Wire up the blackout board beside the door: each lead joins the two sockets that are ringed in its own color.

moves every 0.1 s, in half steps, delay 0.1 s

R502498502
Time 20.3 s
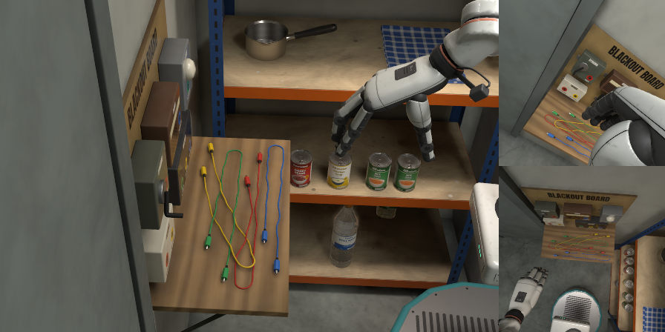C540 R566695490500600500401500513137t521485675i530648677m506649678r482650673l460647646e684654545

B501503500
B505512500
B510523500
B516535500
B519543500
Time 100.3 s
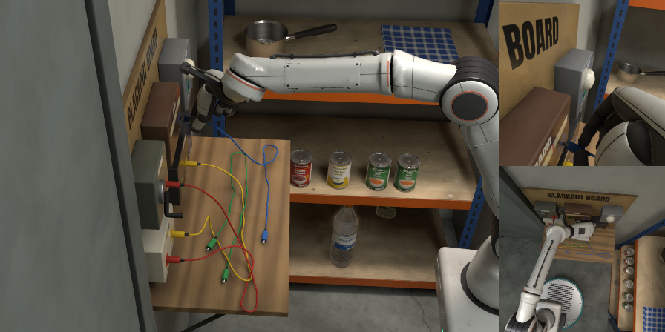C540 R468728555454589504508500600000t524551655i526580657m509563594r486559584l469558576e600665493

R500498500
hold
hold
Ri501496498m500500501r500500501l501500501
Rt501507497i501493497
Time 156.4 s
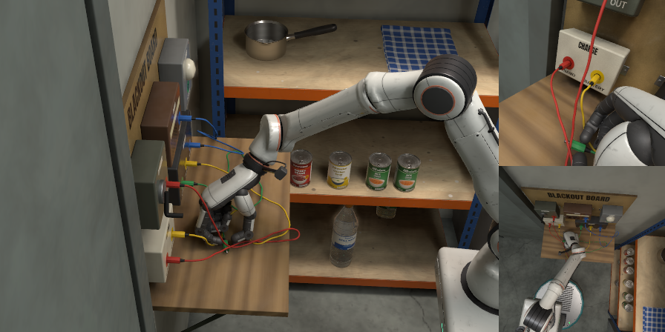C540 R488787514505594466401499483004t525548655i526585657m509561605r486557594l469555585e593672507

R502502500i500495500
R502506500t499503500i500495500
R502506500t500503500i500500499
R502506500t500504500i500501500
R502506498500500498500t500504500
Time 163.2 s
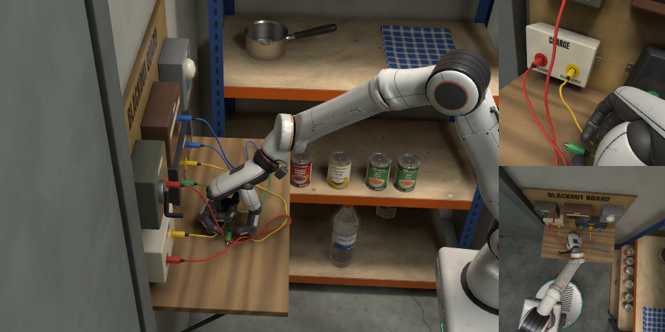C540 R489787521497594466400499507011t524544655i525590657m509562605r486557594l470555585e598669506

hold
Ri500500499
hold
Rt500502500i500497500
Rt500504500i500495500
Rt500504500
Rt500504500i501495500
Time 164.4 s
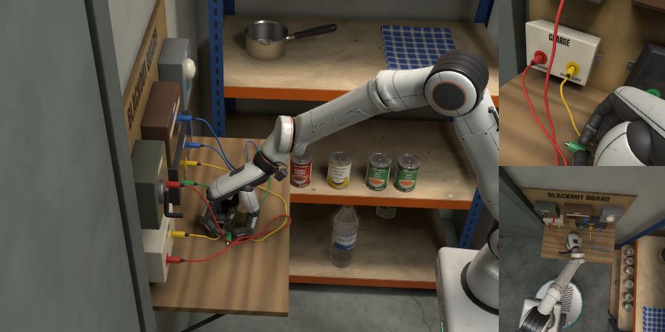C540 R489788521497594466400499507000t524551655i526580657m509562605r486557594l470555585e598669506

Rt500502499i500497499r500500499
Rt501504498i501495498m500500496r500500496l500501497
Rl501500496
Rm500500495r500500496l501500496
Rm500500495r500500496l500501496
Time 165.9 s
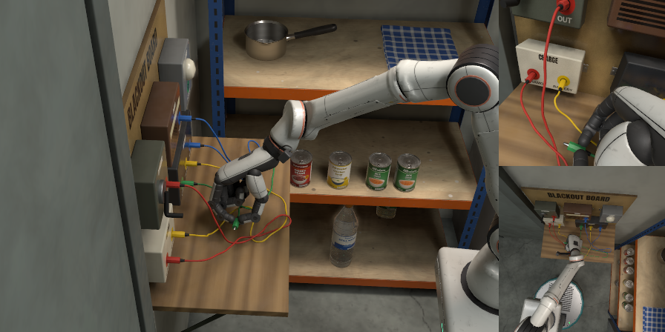C540 R495773520495591459403504522000t524552655i527579657m509563591r486561581l469559573e609662501

R532430501488516500500m500501499r500501498
R530430507488516502500
R528430515490518504500
R525428521490520506500
R523428531490522506500
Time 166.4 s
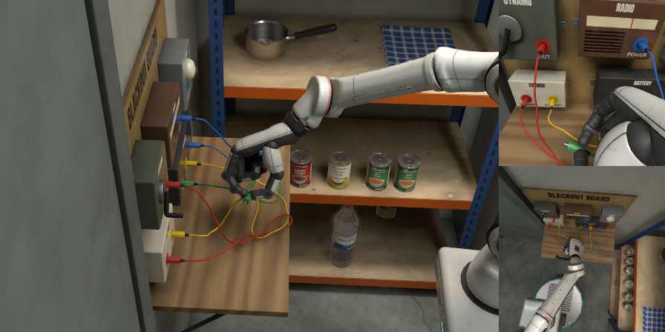C540 R503751524482586452409504541000t524552655i527579657m509564590r486561580l469559572e624656494

R519430539494526508500
R513432548498528508500
R508436554504530506500
R500446562504532506500
R496454566504534506500
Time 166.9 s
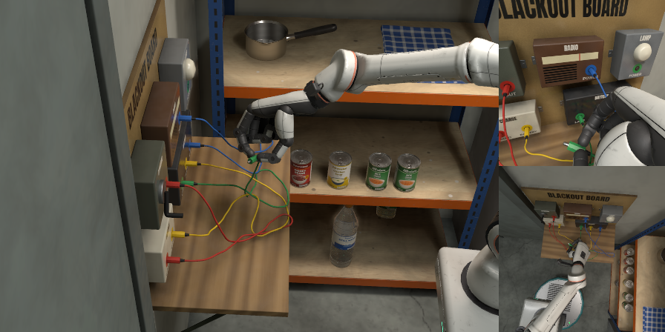C540 R504736537464583458422499563000t524552655i527579657m509564590r486561580l469559572e634654488

R490464570504534506500
R486470570506532506500
R482478571508532502500
R478484569510532498500
R474488565510530498500
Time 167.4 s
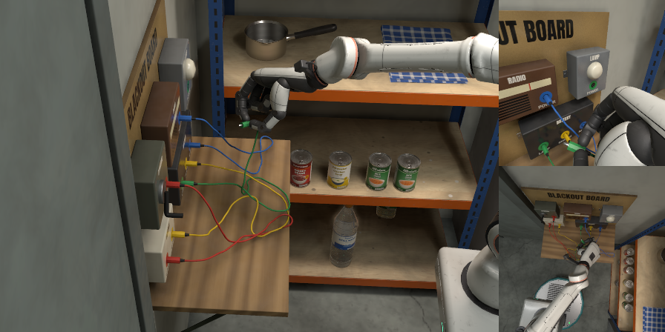C540 R498728559451584476447493585000t524552655i527579657m509564590r486561580l469559572e632655489

R474496563510528496500
R472500563510528496500
R470504563508528496500
R466506561506528496500
R464508565506530494500
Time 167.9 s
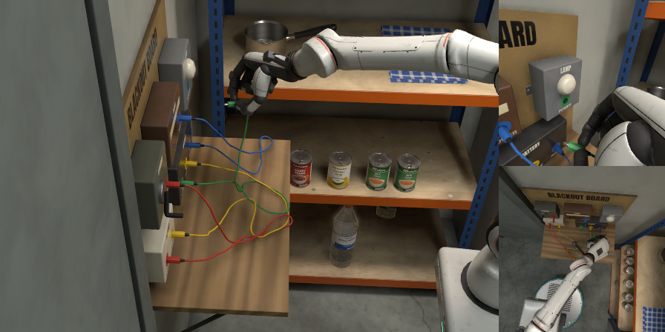C540 R491729575450586492468490594000t524552655i527579657m509564590r486561580l469559572e622657496

R462510565504530494500
R458512559502532496500
R458510549502532496500
R461506539502530496500
R467504525500526498500
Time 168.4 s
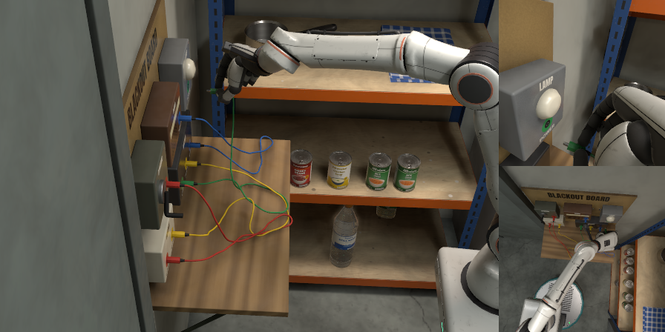C540 R479731592454588507498491600000t524552655i527579657m509564590r486561580l469559572e605665504

R476504513500520500500
R484500504500512502500
R494498500
hold
R502500500502500500500t501508496i501492496m500500499
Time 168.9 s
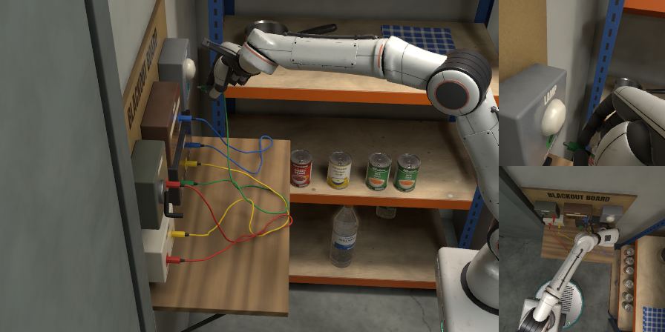C540 R476732593454588510506492600000t524552655i527579657m509564590r486561580l469559572e599668505

Rt501505497i500494497l500500499
R502498498t501504498i500495498l501500500
Rm500500501
hold
R500498498
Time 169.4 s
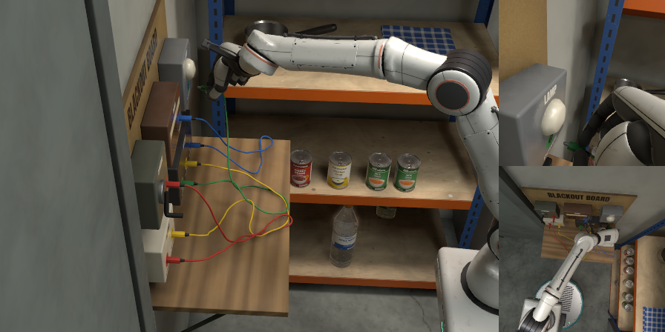C540 R476732593454588510506491599000t525551655i526579657m509564590r486561579l469559572e599668505

R492500500
R484500502t500506498i501495497
R480500501m500500499
R482498501500500500500
R488498500i501494497
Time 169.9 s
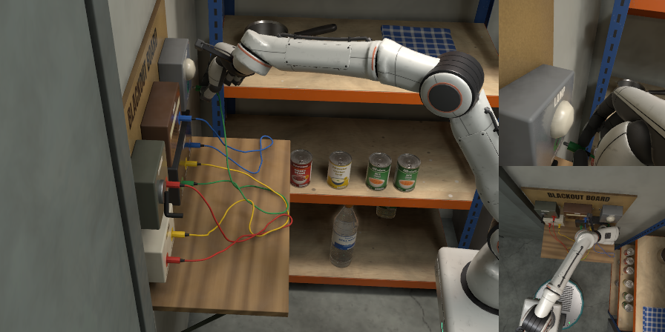C540 R472732594454588510506492599000t524552655i526579657m509564589r486561579l469559572e595671507

R492498500
R494498500
R496496500t500506497
R498496498t501507497
Ri501492496
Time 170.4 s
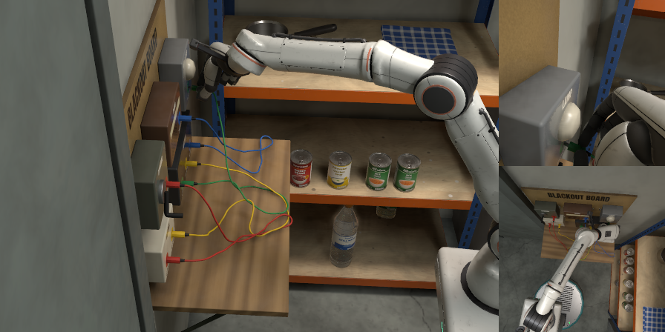C540 R470732594454588510506492599000t524552655i526579657m509564589r486561579l469559572e594672507

Rt502508496
Rt502509496i502491495
Rt502512494i503488493m500500501
Rt503519490i504482489m500499502r500499501l500500501
R498496498t503524487i504478486m500499501
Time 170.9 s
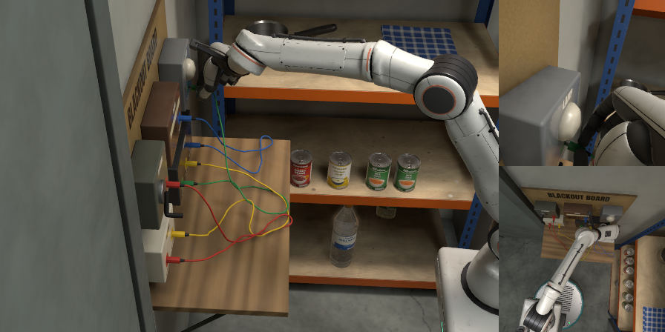C540 R470732594454588510506492599000t524552655i526579657m509564590r486561580l469559572e594672507

R498494498r499500500
R498494500i505477485m500501499l501500500
R496494500
R494490498t504523487
R492488498
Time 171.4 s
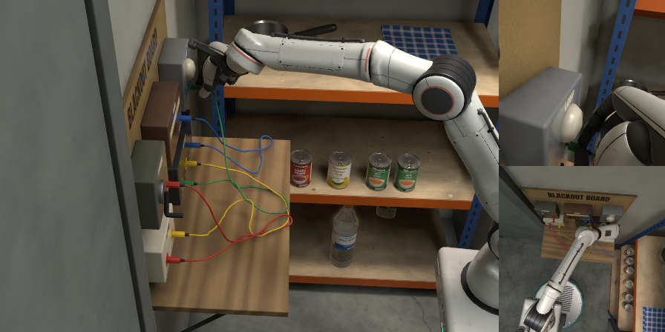C540 R469731594454588510506492599000t523553655i526579657m509564589r485561580l469559573e593672507

R490488498
R488490496
R488492494
R488496496
R488498500
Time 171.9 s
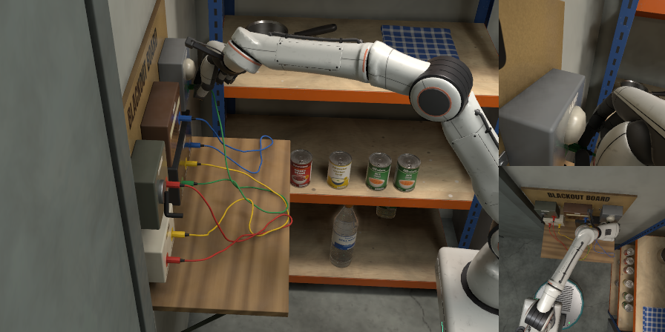C540 R468731594454588510506492599000t522553655i526579657m509564589r485561580l469559573e592674508

R488496502
R488494504
R486494502
R486494500
R486494498
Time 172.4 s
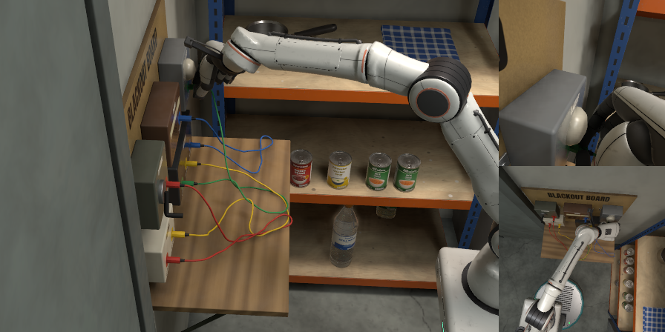C540 R467731594454588510506492599000t520553654i526579657m509564589r485561580l469559573e591674508

hold
hold
R496496498t506519490i504481488
R502496498500500500500t502507497i501492496
R504496498t500499500i499500500l500500501
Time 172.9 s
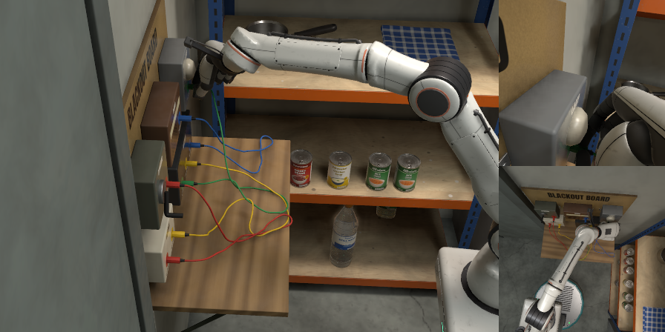C540 R467731594454588510506492599000t521553654i526579657m509564589r485561580l469559573e591674508

Rt500498500i500501500l500500501
R502494498t500498500i500502500l501500500
R504492498t500498500i500502500l501500500
R508486496t500495500i499506500m500499502r500499501l501499501
R514476496t502490500i499510499m500499507r500500504l501498505
